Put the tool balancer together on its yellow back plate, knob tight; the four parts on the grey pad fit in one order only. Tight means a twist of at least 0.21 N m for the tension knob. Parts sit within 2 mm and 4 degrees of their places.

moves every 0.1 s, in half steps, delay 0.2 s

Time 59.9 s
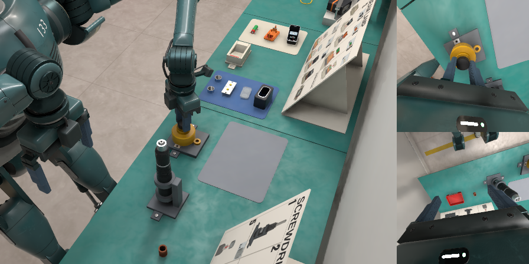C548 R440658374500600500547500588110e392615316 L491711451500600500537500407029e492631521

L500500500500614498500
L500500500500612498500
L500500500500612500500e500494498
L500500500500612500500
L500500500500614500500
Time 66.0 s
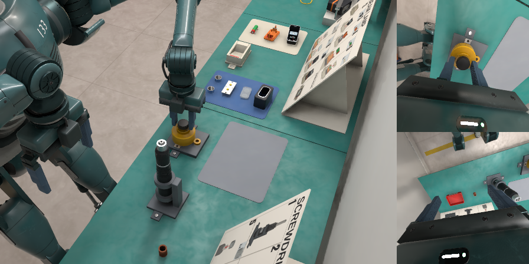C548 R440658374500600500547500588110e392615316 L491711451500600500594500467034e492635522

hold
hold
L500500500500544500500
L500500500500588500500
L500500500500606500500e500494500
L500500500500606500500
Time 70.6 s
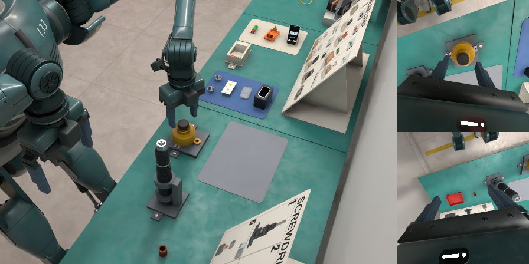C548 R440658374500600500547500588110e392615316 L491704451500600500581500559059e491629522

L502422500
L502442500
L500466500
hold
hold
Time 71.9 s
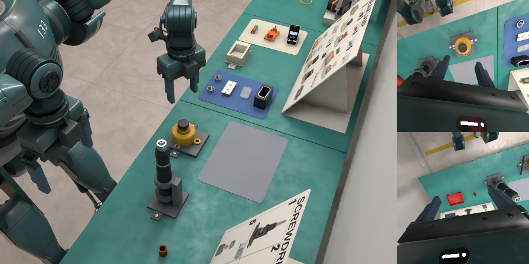C548 R440658374500600500547500588110e392615316 L491684451500600500581500559059e488622525

done
